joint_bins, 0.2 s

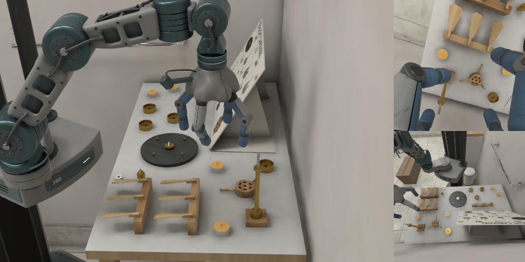R joints 39 -68 29 57 6 94 -69, 578 104 241, -1 0 -100, -4 100 0, 81, tips 0 -29 158, 72 0 157, 0 71 157, -72 0 157. Torso joints 578. Base. Camera 1058 -693 803, -47 72 -52, 85 53 -3

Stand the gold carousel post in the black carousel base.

74 198 137 112 119 135 125 112 128 128 128 122 128 128 128 121 127 134 128 128 125 128 128 128
